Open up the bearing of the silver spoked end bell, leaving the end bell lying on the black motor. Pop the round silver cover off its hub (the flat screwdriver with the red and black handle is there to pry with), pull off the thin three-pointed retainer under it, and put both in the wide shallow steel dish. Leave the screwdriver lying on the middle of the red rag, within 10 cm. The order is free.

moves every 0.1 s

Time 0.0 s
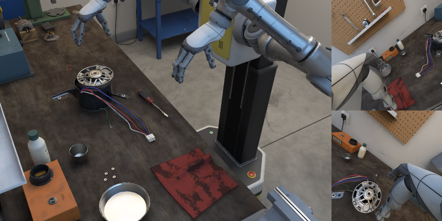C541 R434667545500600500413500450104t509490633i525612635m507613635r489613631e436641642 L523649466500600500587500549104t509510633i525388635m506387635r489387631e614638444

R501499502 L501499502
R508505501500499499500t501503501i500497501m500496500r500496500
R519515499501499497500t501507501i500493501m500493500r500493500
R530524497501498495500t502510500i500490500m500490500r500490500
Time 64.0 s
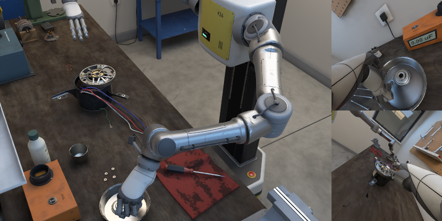C541 R410691591508597479533477408039t530605601i529655605m505665611r481657605e452635687 L476726397495600492552509585016t516472622i517426623m507453580r489457571e579669440

L506451509
L509453513
L510458516
R501499500 L510464516
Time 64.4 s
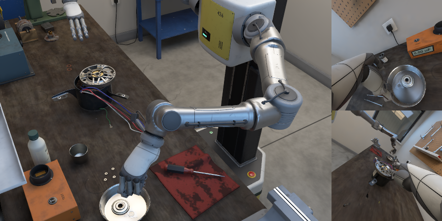C541 R410691591508597478533477408039t530605601i529655605m505665611r481657605e452635687 L479707401495600492552510585016t516472622i517426623m507453580r489457571e583660439

L509470514
L506482508
hold
hold
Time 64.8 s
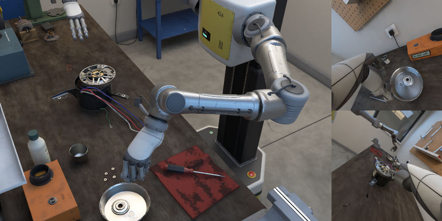C541 R410691591508597478533477408039t530605601i529655605m505665611r481657605e452635687 L482697406495600492552509585016t516472622i517426623m507453580r489457571e585656439

hold
L501499501
hold
hold
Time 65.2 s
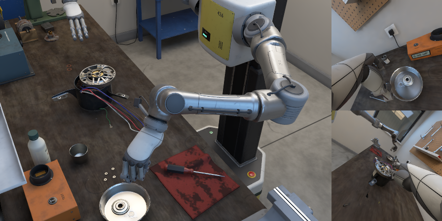C541 R410691591508597478533477408039t530605601i529655605m505665611r481657605e452635687 L482697406495600492552509585016t516472622i517426623m507453580r489457571e585656439

L502499501
hold
hold
hold
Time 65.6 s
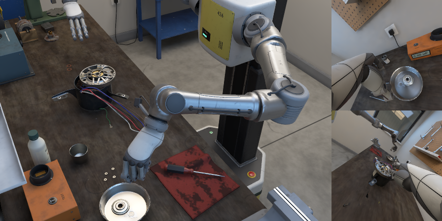C541 R410691591508597478533477408039t530605601i529655605m505665611r481657605e452635687 L482697406495600492552509585016t516472622i517426623m507453580r489457571e585656439

done
